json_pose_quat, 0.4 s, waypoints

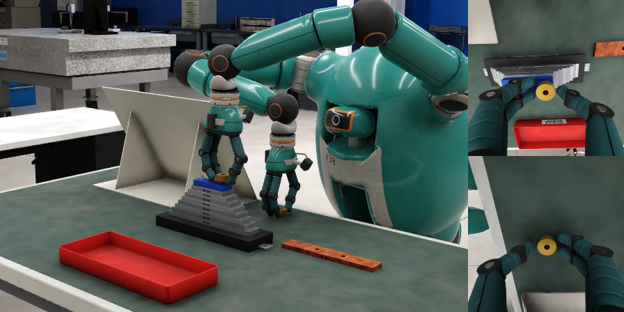R 322 -37 20, -1 0 -100, 98 18 -1, 36, tips 0 -27 146, 12 26 147, -12 26 147. L 527 1 138, 1 -1 -100, -7 100 -1, 32, tips 0 25 145, 12 -25 146, -12 -24 147. Base. Camera 1454 1155 499, -62 -75 -21, -77 64 1
{"right": {"position": [0.322, -0.037, 0.020], "rotation": [0.004, -0.640, -0.768, 0.001], "gripper": 0.036, "thumb": [0.000, -0.027, 0.146], "index": [0.012, 0.026, 0.147], "middle": [-0.012, 0.026, 0.147]}, "left": {"position": [0.527, 0.001, 0.138], "rotation": [0.003, -0.037, 0.999, -0.003], "gripper": 0.032, "thumb": [0.000, 0.025, 0.145], "index": [0.012, -0.025, 0.146], "middle": [-0.012, -0.024, 0.147]}, "base": [0.000, 0.000, 0.000]}

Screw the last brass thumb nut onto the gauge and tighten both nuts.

{"right": {"position": [0.322, -0.037, 0.019], "gripper": 0.034, "thumb": [0.000, -0.025, 0.146], "index": [0.012, 0.023, 0.147], "middle": [-0.012, 0.024, 0.147]}, "left": {"rotation": [0.003, -0.089, 0.996, -0.003], "gripper": 0.031, "thumb": [0.000, 0.024, 0.145], "index": [0.012, -0.023, 0.146], "middle": [-0.012, -0.021, 0.146]}}
